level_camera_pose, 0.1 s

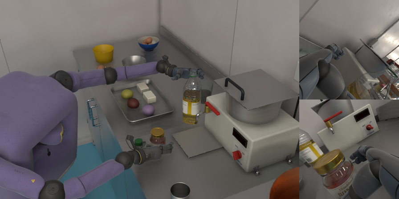R 2 937 1080, 20 36 91, 98 -1 -21, 83, tips 17 -19 100, 26 100 102, 7 100 102. L 160 800 1402, 13 1 -99, -99 0 -13, 83, tips 17 30 91, 26 -113 92, 7 -113 92. Camera 978, -2 55 84, 100 4 0
R501734520520536591598499479083t500500500i500500500m500500500 L540700601513501401401500487083t500500500i500500500m500500500

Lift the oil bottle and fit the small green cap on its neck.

R500734519 Lt500496504i500505504m500505504
